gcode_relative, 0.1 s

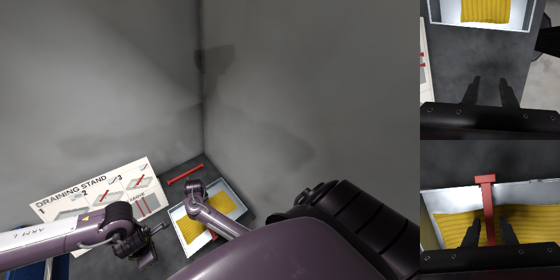R 384 -115 895, 0 0 -100, 7 -100 0, 34. L 298 106 981, 0 0 -100, -100 -6 0, 34. Base. Camera 126 -40 1644, 61 -35 -71, -50 -87 0

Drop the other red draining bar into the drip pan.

T1 G91 G1 X0.5 Y-0.4 Z6.2
